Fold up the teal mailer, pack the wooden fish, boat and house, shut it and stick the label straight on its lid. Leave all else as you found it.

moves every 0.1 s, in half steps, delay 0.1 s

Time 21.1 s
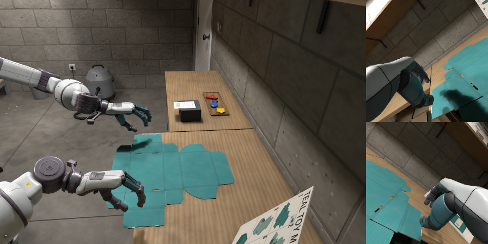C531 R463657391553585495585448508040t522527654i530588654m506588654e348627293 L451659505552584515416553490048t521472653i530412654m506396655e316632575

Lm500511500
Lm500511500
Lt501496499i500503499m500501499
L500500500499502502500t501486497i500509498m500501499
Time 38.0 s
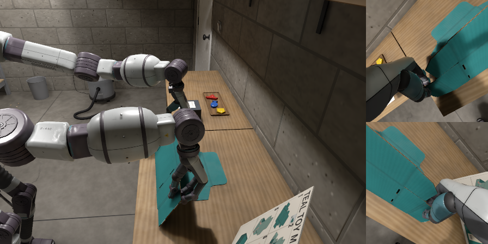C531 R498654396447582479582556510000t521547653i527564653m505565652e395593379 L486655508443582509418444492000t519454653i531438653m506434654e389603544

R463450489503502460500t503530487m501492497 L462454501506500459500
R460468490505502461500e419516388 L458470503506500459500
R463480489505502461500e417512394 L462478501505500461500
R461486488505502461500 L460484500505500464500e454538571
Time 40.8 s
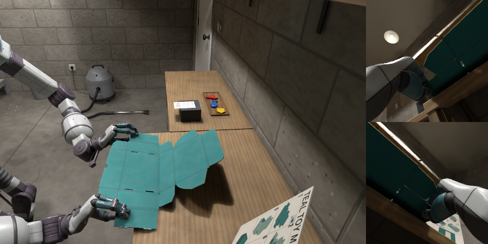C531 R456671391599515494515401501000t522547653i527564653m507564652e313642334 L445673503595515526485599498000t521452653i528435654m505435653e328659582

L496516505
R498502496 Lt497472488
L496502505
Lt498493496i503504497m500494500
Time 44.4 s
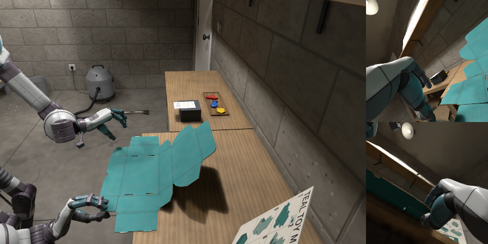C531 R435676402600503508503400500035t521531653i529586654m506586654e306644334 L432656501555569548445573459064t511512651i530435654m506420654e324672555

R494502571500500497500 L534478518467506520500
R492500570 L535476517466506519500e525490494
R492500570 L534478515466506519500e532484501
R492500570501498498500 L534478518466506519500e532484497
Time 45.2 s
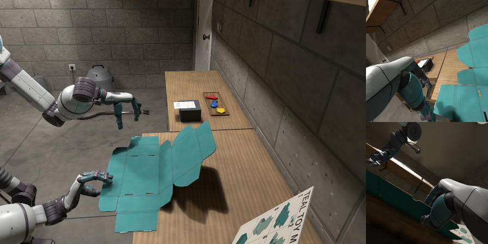C531 R432676432600501508501400500035t521531653i529586654m506586654e308657349 L446648506533595502426527439064t511512651i530435654m506420654e334668550

L554520505465516503500e511482548
L558526503463516499500e498494529
L556530499463516499500
R501500498 L557530498463518499500
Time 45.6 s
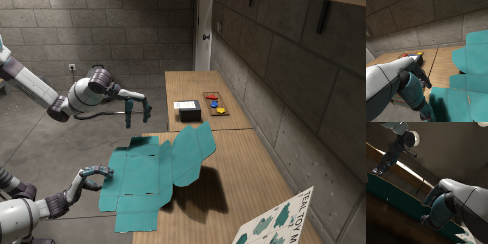C531 R431676438600500508500400500035t521531653i530586654m506586654e309660352 L457651506527593476419508442064t511512651i530435654m506420654e337664556

L558532499463518499500
L559534502461516498500
L560532500461516498500
L558534499463516499500
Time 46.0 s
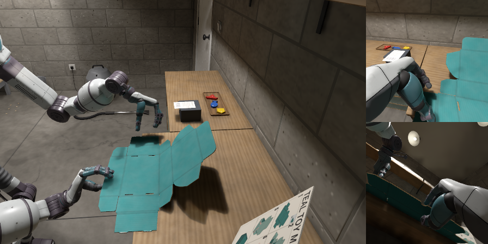C531 R432676437600500508500400500035t521531653i530586654m506586654e309660352 L470658504520581445412491454064t511512651i530435654m506420654e338664555

L560534497464516498500e518484516
L558536499464516498500e523474533
L559536502463516499500e530472520
L560536500463516499500
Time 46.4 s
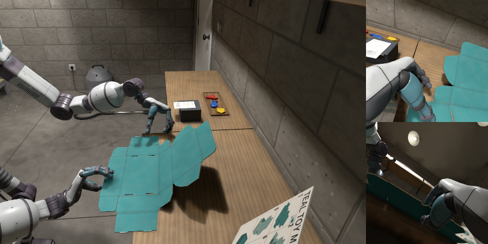C531 R432676437600500508500400500035t521531653i530586654m506586654e309659352 L482663502512564424407481469064t511512651i530435654m506420654e344659559

L557536498464514498500e540474487
L538522496476508499500e528480496
L514510501
hold
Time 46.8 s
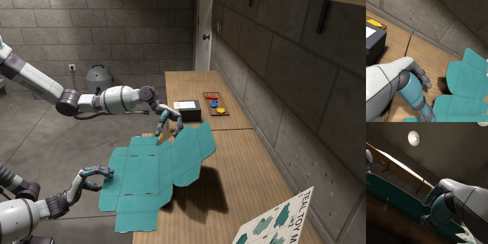C531 R432676437600500508500400500035t521531653i530586654m506586654e309660352 L491668501504547412404476483064t511512651i530435654m506420654e350654558

L499502502
L500504500
R498502503 L500504503 B501499500
R496500509 L496504509 B501496500
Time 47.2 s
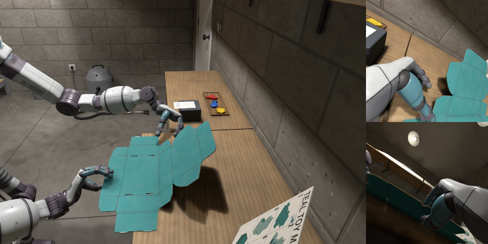C531 R431676437600500508500400500035t521531653i530586654m506586654e309660352 L491668501505547412405476482064t511512651i530435654m506420654e350655558

R494500515 L494502515 B502492500
R491500518 L491500518 B503490500
R490500520 L490498520 B504488500
R491500526 L489500524 B505487500
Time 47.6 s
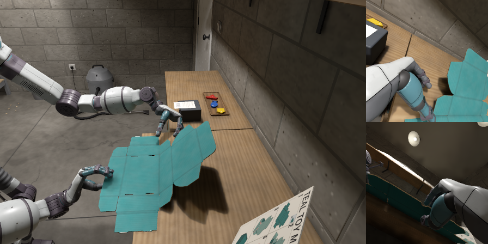C531 R431676438600500508500400500035t521531653i530586654m506586654e310661350 L491668502505547412405477482064t511512651i530435654m506420654e350655557

R489502527 L488502526 B505486500
R489500524 L491500526 B504487500
R490500520 L491500521 B504488500
R491500518 L492498517 B503491500
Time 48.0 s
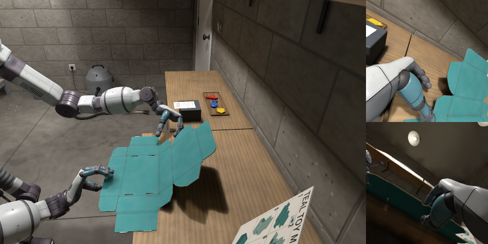C531 R431676437600500508500400500035t521531653i530586654m506586654e312663347 L491669502505547412405476482064t511512651i530435654m506420654e350656554

R494500515 L493500512 B502493500
hold
hold
hold
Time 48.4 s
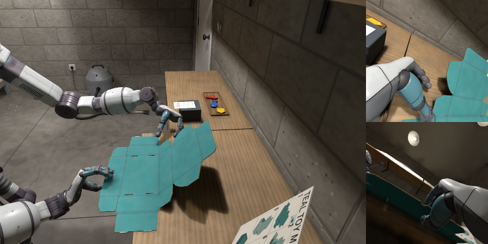C531 R431676437600500508500400500035t521531653i530586654m506586654e312664346 L491668501505547412405476482064t511512651i530435654m506420654e350656553

L500500503
hold
hold
hold
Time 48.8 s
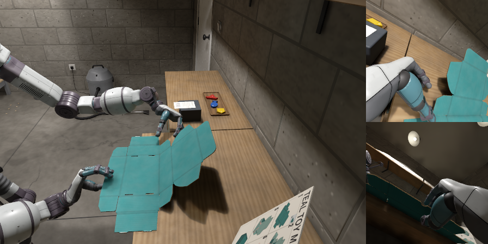C531 R431676437600500508500400500035t521531653i530586654m506586654e312664346 L491668502505547412405476482064t511512651i530435654m506420654e350656553

hold
Rt500502500 L501500498499502502500
R498500499t500505500i500497500m500496500 L503502492492512504500
R495502496t500506500i500495500m500495500 L506502482484524505500
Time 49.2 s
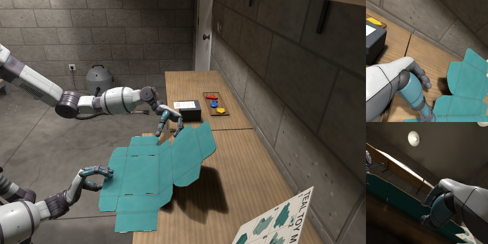C531 R431676437600500508500400500032t521532653i529585654m506585654e312664346 L491668501502545411404475486064t511512651i530435654m506420654e351655553

Rt500505500m500495500 L508502476481526506500
Rt500505500i500495500m500495500 L509500469484522505500
Rt500505500i500495500m500495500 L505500464
Rt500505500i500495500m500495500 L503498457497504500500
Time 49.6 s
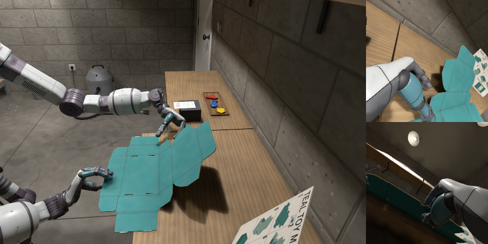C531 R431676437600500508500400500020t522538653i529580655m506579655e312663346 L492668495487535407404471503064t511512651i530435654m506420654e359651549

Rt500505500i500495500m500495500 L502502454
Rt500505500i500495500m500495500 L504500455
Rt500505500i500495500m500495500 L505500454
R500500500t500505500i500495500m500495500 L502500454
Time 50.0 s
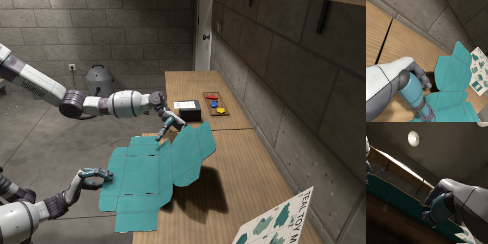C531 R431676437600500508500400500008t522545654i529573655m506572655e312664346 L492668486486534407404471503064t511512651i530435654m506420654e360650544

Rt500505500i500495500m500495500 L504502455
Rt499505500i500495500m500495500 L503500457
Rt500501500m500499500 L494500465502498494500
Rt501512495i500493497m500496497 L484500478504496485500e472522511
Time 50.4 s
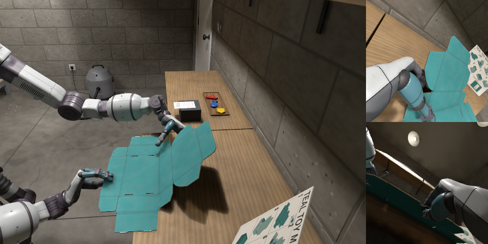C531 R431676437600500508500400500000t522548654i529568655m506568656e312663346 L493668476487535407404473503064t511512651i530435654m506420654e361652539

Rt502523490i500487494m500492495 L476502489504494478500e457528533
Rt503531486i499482491m500490494 L472496497505494474500e453528542
Rt503529487i499482492 L467500497505494471500e450530543
Rm501490495 L468500496505494471500i499500499e448532529
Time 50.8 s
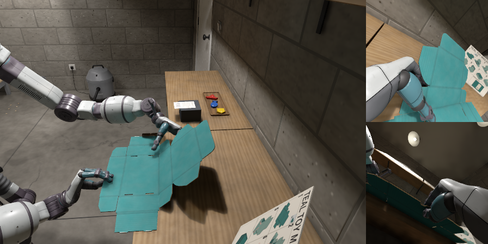C531 R431676437600500508500400500000t521550653i528567654m505568654e312663346 L488668475496540408401488498065t511512651i530435654m506420654e354656544

L474498495506488472500
L479496494506482472500i499500499
L481494496506476472500i500501499
L481494496506476472500
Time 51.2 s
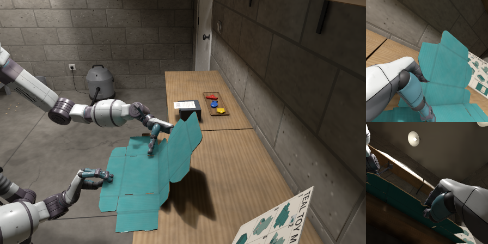C531 R431676437600500508500400500000t521550653i529567654m506568654e312663346 L484668474515544411401509488065t511512651i529434653m506420654e342663548

L481496496505476471500i501502500e440538477
L484498495505476471500i501502501e445532483
L485504494504480475500i501504500e454526481
L489510494502486481500i501502500
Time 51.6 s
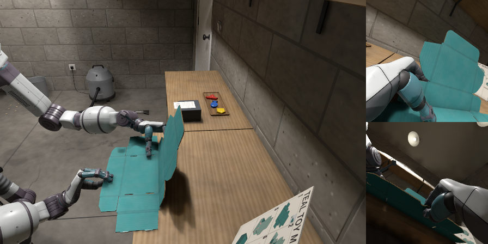C531 R430676437600500508500400500000t521550653i529567654m506568654e312663346 L481666474540542419409530471063t514512652i530436653m506420654e328672543

L494522495500492490500i500500501
L496532495t494500499i499497501
L499538494t490501498i498495500
L499540494t486503497i498493501
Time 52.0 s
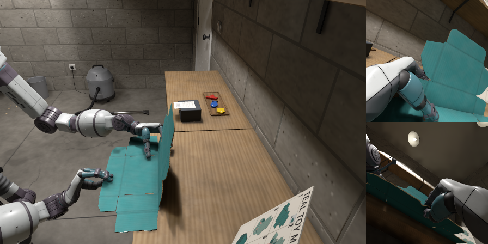C531 R430676437600500508500400500000t521550653i529567654m506568654e312663346 L480667474544540419411533468061t521509653i530435654m506420654e326673542

R502498501501500508500 L500536493t481504495i498493500
R504492501500500517500 L502532491
R506488499498500529500
R506484499498500536500
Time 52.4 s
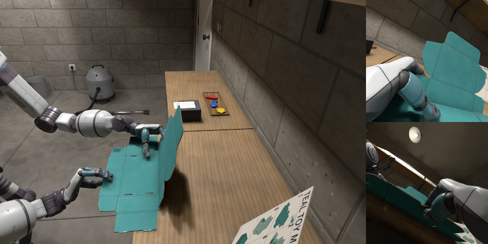C531 R430675437599508508508400501000t521550653i529567654m506568654e311663344 L479669474542540419410531468063t525506653i528427654m506420654e325673543

R507484500497500540500
R507482500497500540500
R507482500498500539500
R506502499502500501500 L504504498500500500500
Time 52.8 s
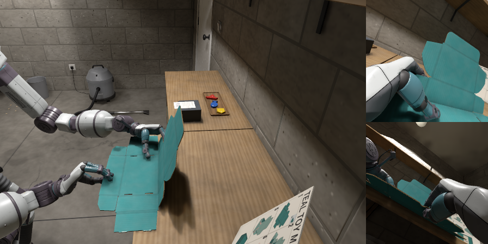C531 R430674437596527507527404502000t521550653i529567654m506567654e306660340 L479669474543539418410531468063t525506652i528427654m506420654e325673543

hold
Lt485500499i503507499
Lt488496500
Lt487494500i502507499
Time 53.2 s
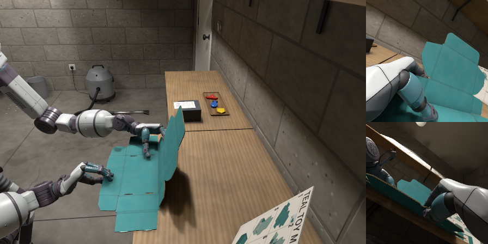C531 R431674437596527508527404502000t521550653i529567654m506568654e306660340 L479668474542539418410528467061t519507653i530431654m506420654e325674542

R504500498 Lt485493500i501507499
Lt484493499i500507499
Lt482493499i499507499
Lt483495498i498506498
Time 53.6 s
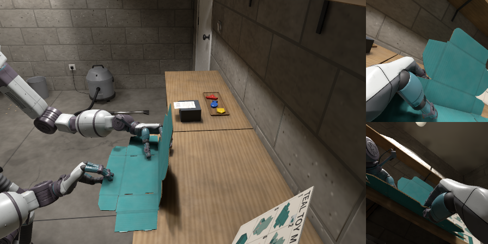C531 R431674437596527508527404502000t521550653i529567654m506567654e306660340 L479668474542538418410529467055t518504654i531437653m506420654e325674542

hold
hold
hold
hold
Re475514516
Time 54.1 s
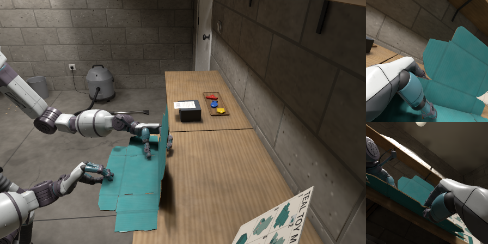C531 R431674437596527508527404502000t521550653i529567654m506568654e306660340 L479668474542539418410528467054t517504654i529439653m506420654e325674541

Re451528531
Re440534540
Re442534544
Re442532547
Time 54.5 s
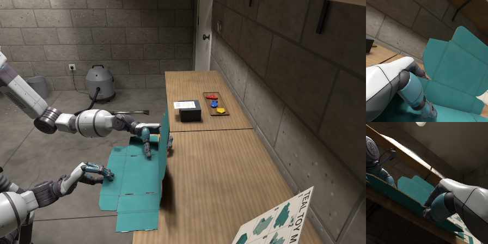C531 R431674437596527508527404502000t521550653i529567654m506568654e296666347 L479668474542539418410528467054t517504654i529439653m506420654e325674542

Re443530552
R501502498e451524545
Re471514528
hold
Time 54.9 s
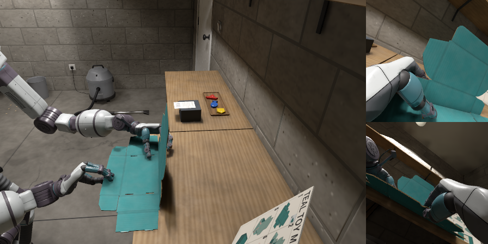C531 R431674437596527508527404502000t521550653i529567654m506568654e287671356 L479668474542539418410528467054t517504654i529439652m506420654e325674542

hold
L502520501505500494500
R500502500499500502500 L500526500506498492500
R500500500500500507500 L499532502507498490500
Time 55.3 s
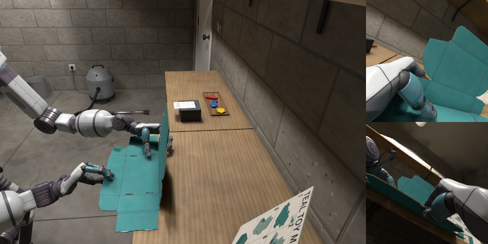C531 R431674437596527508527404502000t521550653i529567654m506568654e286671356 L479668474542538418410529467054t518503654i529439653m506420654e325674542

R501498498499500514500 L498534499507498490500t479510493i501493501
R501492498499500524500 L502532497t474511492
R501488498497500533500 L504530495i502493501
R503484500498498536500 Lt471509493i501496500
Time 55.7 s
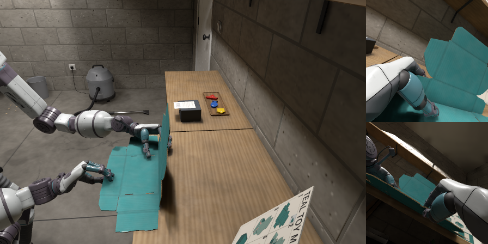C531 R431673437592539508539408503000t521549653i529567654m506568654e281673360 L479669475544538418411531467057t523503654i530432654m506420654e324674543

R502482501499498534500e514492478 Lt472506494i500500499
R504482501498498536500 Lt472505494i499505499
R510482500495500539500
R510484500497500540500
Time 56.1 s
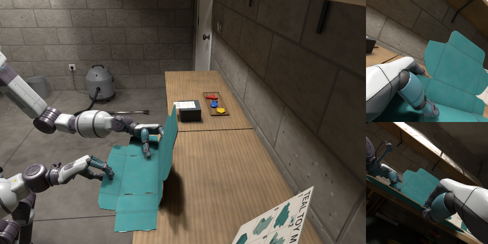C531 R431671437582557508557418505000t522549653i529567654m506567654e285671356 L479669475544538418411530466058t523503654i531431653m506420654e324674542

R512486501497500540500
R512486501497500543500
R514486501497498543500
R516486502497498543500e601468476
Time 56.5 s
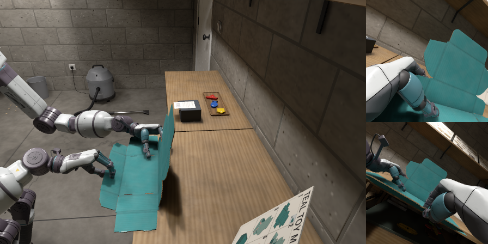C531 R433668437561579506579439507000t522549653i529567654m506568654e306664345 L479669475543538418411530467056t523503654i530433653m506420654e324674542

R519486502497500543500e600470490
R519488502496500545500e599474502
R520488503497500543500
R522490501496500542500
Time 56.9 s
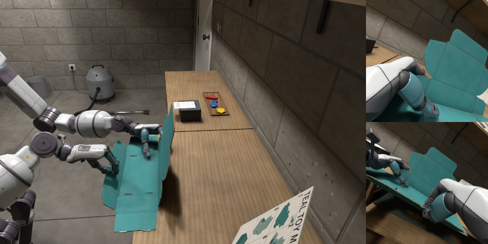C531 R435666438540592504591460508000t522549653i529567654m506568654e321660345 L479669475543538418411530467056t523504654i530433653m506420654e324674542

R523492503497500543500
R526492502497500543500
R526494502497500543500e590468523
R528496503496500542500e590464523
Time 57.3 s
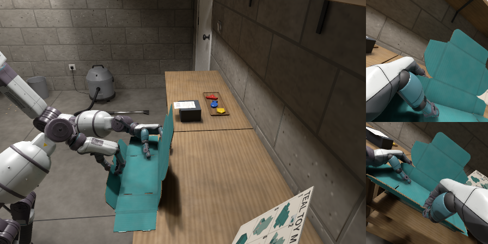C531 R438664438510599501599490510000t522549653i529567654m506568654e342655350 L479669475543538418411530467056t523503654i530433653m506420654e324674542

R532498501496500542500e583470533
R533500503499502542500e576478545
R535502504497502540500m501491496
R539506505497500538500
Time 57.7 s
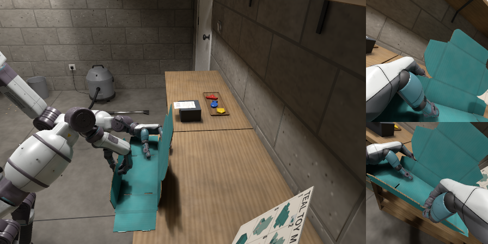C531 R441663438486599499599514509000t521549653i529567654m506568654e354651356 L479669475543538418411530467056t523503654i530434653m506420654e324674542

R546512505498500536500
R549522505498500526500
R549530505498500513500
R535528504
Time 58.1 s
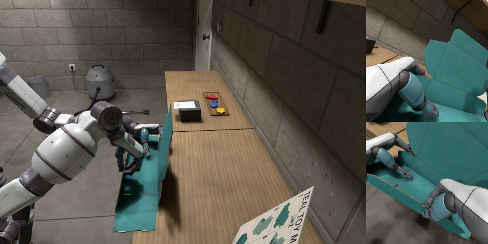C531 R449664439461592496592539509000t521550653i529567654m506567654e368645367 L479669475543538418411530467056t523503654i530434653m506420654e324674542

hold
R509512502
hold
R506510502t503524490i500484493m500492496
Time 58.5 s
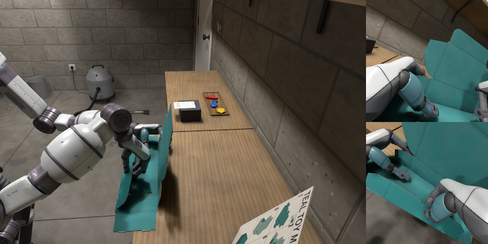C531 R452666439460592496591540509000t521550652i529568654m506568654e369645368 L479669475544538418411530467056t523503654i530434653m506420654e324674542

R494502501501502486500t501510497i500493498m500496499
R478490499503502470500t500499500i501500500m501500500
R467486497505502461500i500501500m501500500
R462490497504502458500m500501500
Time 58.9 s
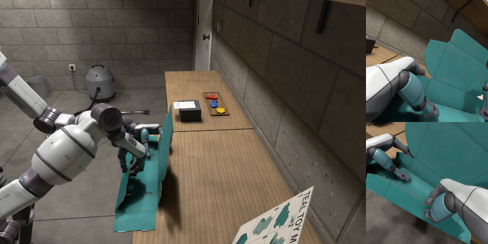C531 R448664439476597498597524508001t520548653i529569655m507569655e362648361 L479669475543538418411530467056t523503654i530434653m506420654e324674542

R465496496503500460500t501500500i500501500m500501500
R470500497503500460500t501499500i500502500m500503500
R474494498503500462500t501494500i500506500m500506500 L502530497
R475482496503500467500t501489500i500509500m499509500 L503530500
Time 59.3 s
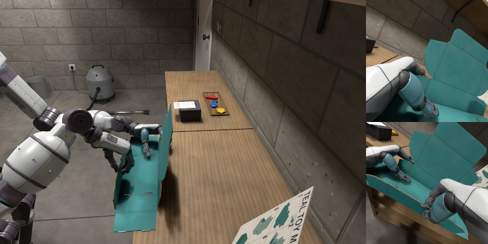C531 R442662439504600500600496508006t521545653i529572655m507572655e347653352 L479669475543538418411530467056t523503654i530434653m506420654e324674542

R481450496503500480500t501485499i501511500m499510499e478494473
R486424495503502492500t500487500i501511500m499511500e514480485
R511434478510506507500t500490500i501511500m500511500e526478495
R534470458518512519500t500491500i500511500m500511500e518486496 L503530500
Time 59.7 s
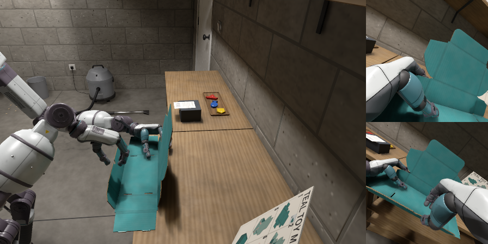C531 R439649437512599504599488506036t522529653i530586655m506586655e347650348 L479669475544538418411530466056t523504654i530434653m506420654e324674542

R549492445523516525500t500490500i500511500m500511500
R552494441525518527500t500489500i500511500m500511500
R551494443525518527500t500489500i500511500m500510500
R548498443525518527500t500489500i500511500m500510500
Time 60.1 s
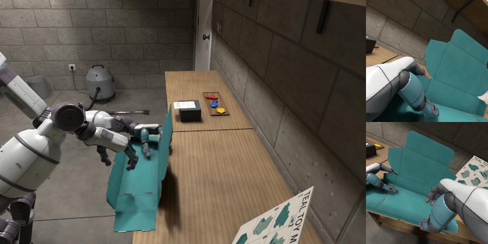C531 R447647427496598518600505495059t521518653i530598655m506598655e349649348 L479669475544538418411530466056t523504654i530434653m506420654e324674542

R549498442525518524500t500489500i500511500m500510500
R549498442525518524500t500489500i500511500m500511500
R549498445523518525500t500489500i500510500m500511500
R549500445523518525500t500489500i500510500m500511500
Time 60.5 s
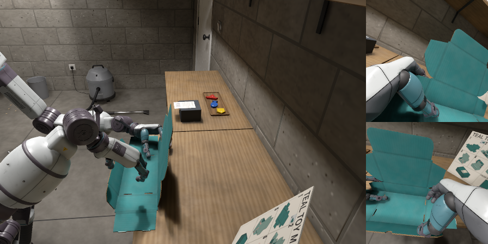C531 R457646415480590540595528484091t521503653i530614655m506614655e354647350 L479669475544538418411530466056t523504654i530434653m506420654e324674542

R549500445523518525500t500489500i500510500m500511500
R547502445525518524500t500490500m500511500
R540508450525510517500t500491499i500505500m500509500
R533516457525502507500i500506499
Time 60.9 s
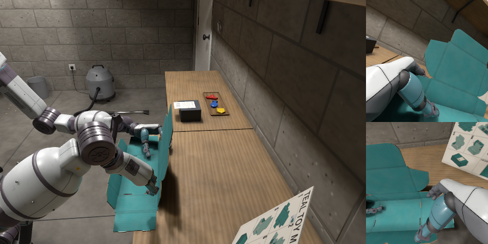C531 R464645406472578556587545481115t521490653i530625655m506626655e358645351 L479669475544538418411530466057t523504654i530434653m506420654e324674542

R524524465525492497500
R519532472527484488500
R517536475528480483500
R517536475529480482500
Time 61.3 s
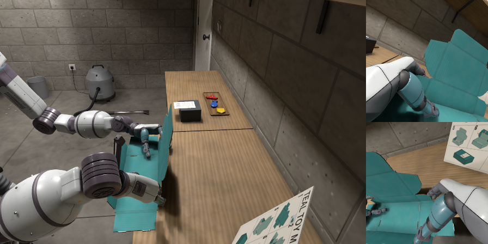C531 R468649399469567567590544497119t521486652i530629654m506630655e357646352 L479669475544538418411530466056t523504654i530434653m506420654e324674542

R517536475529482482500
R517538475529482482500
R518536476528482483500
R518536476528480483500
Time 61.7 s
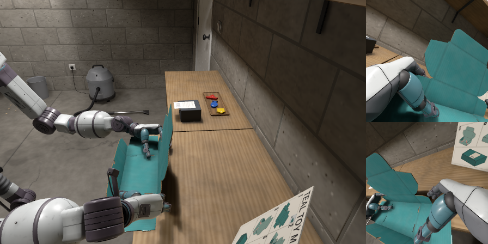C531 R471656394466555577594528521119t521486652i530629654m506630655e356649356 L479669475544538418411530466056t523504654i530434653m506420654e324674542

R517538478528480483500
R517538478528480483500
R517536478528480483500
R519536479528480483500
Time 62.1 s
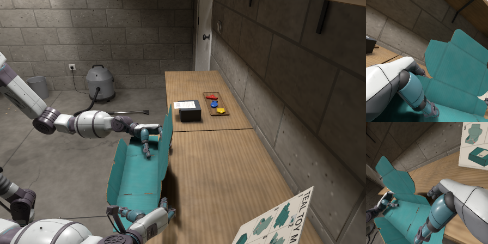C531 R474662389460542581591510539119t521486652i530629654m506630655e364646360 L479669475544538418411530466056t523504654i530434653m506420654e324674542

R514528488518486489500
hold
hold
hold
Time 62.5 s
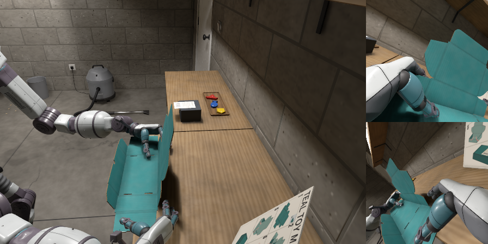C531 R475664388457537582589501546119t521486652i530629654m506630655e369642362 L479669475544538418411530466057t523504654i530434653m506420654e324674542

hold
hold
R506504499
R507506500
R507508500
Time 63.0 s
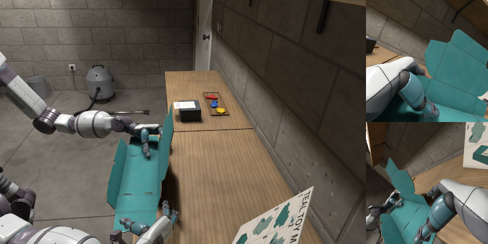C531 R476664387457538582589502545119t521486652i530629654m506630655e370641362 L479669475544537418411530466057t523504654i530434653m506420654e324674542

hold
hold
hold
R495504529500502500500
